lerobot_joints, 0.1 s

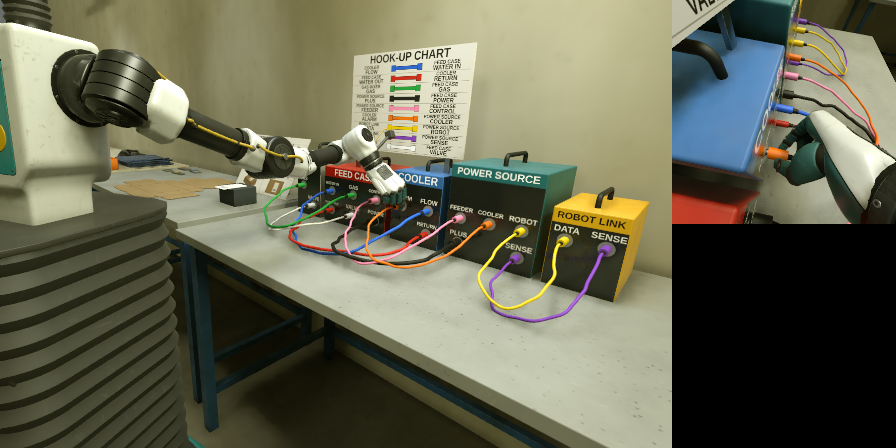R joints 63 18 34 -24 -82 119, 636 -531 122, 47 -9 -88, -52 -83 -19, 3, tips 14 35 124, 15 60 126, 6 45 62, -10 44 56, -22 42 51. Torso joints 319. Base. Camera -476 -747 377, 90 33 -28, 35 -94 3
{"j1.pos": 63.1, "j2.pos": 18.0, "j3.pos": 34.1, "j4.pos": -24.2, "j5.pos": -82.3, "j6.pos": 119.4, "grip.pos": 3, "thumb_x.pos": 13.7, "thumb_y.pos": 34.7, "thumb_z.pos": 123.7, "index_x.pos": 15.4, "index_y.pos": 60.4, "index_z.pos": 125.7, "middle_x.pos": 6.5, "middle_y.pos": 45.4, "middle_z.pos": 62.5, "ring_x.pos": -10.2, "ring_y.pos": 43.7, "ring_z.pos": 56.0, "little_x.pos": -21.9, "little_y.pos": 41.9, "little_z.pos": 50.5, "t1.pos": 318.7, "forward.pos": 0.0, "left.pos": 0.0, "turn_left.pos": 0.0}

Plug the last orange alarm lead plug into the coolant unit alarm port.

{"j1.pos": 65.2, "j2.pos": 17.7, "j3.pos": 30.4, "j4.pos": -24.9, "j5.pos": -79.9, "j6.pos": 120.2, "grip.pos": 0, "thumb_x.pos": 22.9, "thumb_y.pos": 68.4, "thumb_z.pos": 107.1, "index_x.pos": 23.5, "index_y.pos": 24.8, "index_z.pos": 106.6, "middle_x.pos": 6.4, "middle_y.pos": 45.4, "middle_z.pos": 62.6, "ring_x.pos": -10.7, "ring_y.pos": 43.5, "ring_z.pos": 55.3, "little_x.pos": -21.5, "little_y.pos": 41.9, "little_z.pos": 50.5, "t1.pos": 318.7, "forward.pos": 0.1, "left.pos": 0.0, "turn_left.pos": 0.0}
